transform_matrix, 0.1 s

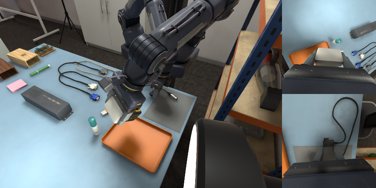R 367 190 28, 3 -11 -99, -99 -14 -1, 34. L 649 187 178, 26 -36 -90, -37 -89 25, 75. Camera 858 428 561, -59 -40 -71, -56 83 0
right matrix: 0.137 -0.990 0.027 0.367 -0.984 -0.139 -0.112 0.190 0.114 -0.012 -0.993 0.028; gripper: 0.034
left matrix: 0.890 -0.375 0.260 0.649 -0.272 -0.894 -0.357 0.187 0.366 0.247 -0.897 0.178; gripper: 0.075

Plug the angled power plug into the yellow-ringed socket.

right matrix: 0.145 -0.985 0.091 0.386 -0.989 -0.144 0.020 0.197 -0.007 -0.093 -0.996 0.061; gripper: 0.000
left matrix: 0.891 -0.374 0.257 0.648 -0.272 -0.894 -0.357 0.187 0.363 0.248 -0.898 0.180; gripper: 0.065
